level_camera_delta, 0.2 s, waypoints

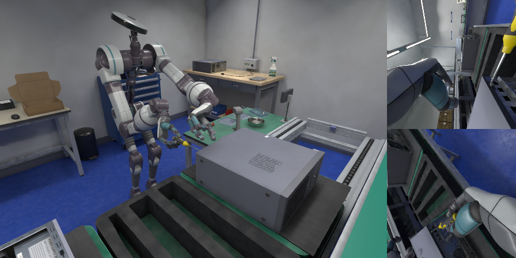R -85 485 947, 74 8 -67, -38 87 -32, 14, tips 21 40 153, 34 73 154, 9 75 154. L 52 387 782, 38 48 -79, 76 33 56, 24, tips 21 -27 153, 22 -89 155, 9 -54 93. Base. Camera 1496, 0 41 91, 100 1 0

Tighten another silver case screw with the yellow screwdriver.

R500498501500500500487t503519494i498488496m500493497 L500499499501500499499t500500500i500500500m500500500 B500500500
